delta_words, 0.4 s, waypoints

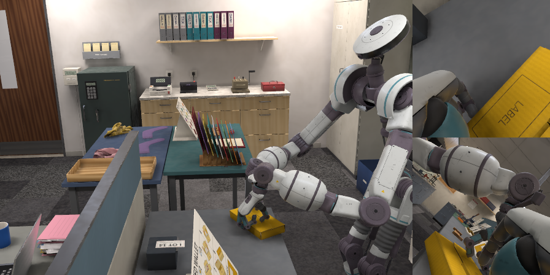R 217 843 1732, -18 73 -66, 8 -66 -75, 16, tips 21 32 153, 23 84 155, 9 54 93. L 192 881 1605, 35 93 9, 90 -36 24, 28, tips 25 -25 133, 25 -92 135, 9 -54 93. Base. Camera 1714, -1 28 96, 100 3 0

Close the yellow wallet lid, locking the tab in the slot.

R left 1 up 12 tipaway 0 open 32t502468501i500500500m500500500 L left 6 up 44 near 3 tipnear 1 tipleft 3 close 2t500500500i500502500m500500500 B500500500
